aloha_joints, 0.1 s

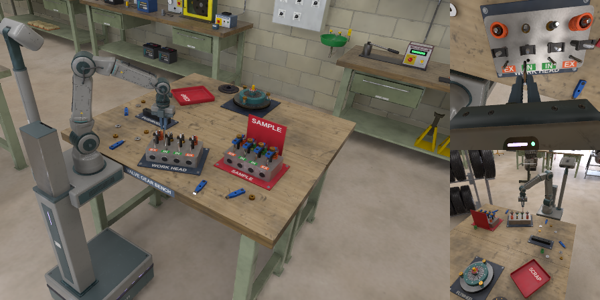R joints 15 3 -28 112 1 65 -67, 347 -262 1179, -1 0 -100, 40 -92 0, 7. Torso joints 589. Base. Camera -781 -1297 2050, 72 42 -55, 54 -84 6
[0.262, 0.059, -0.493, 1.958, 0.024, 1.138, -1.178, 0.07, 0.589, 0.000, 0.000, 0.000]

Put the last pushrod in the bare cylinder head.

[0.274, 0.085, -0.500, 1.960, 0.039, 1.114, -1.203, 0.00, 0.589, 0.000, 0.000, 0.000]
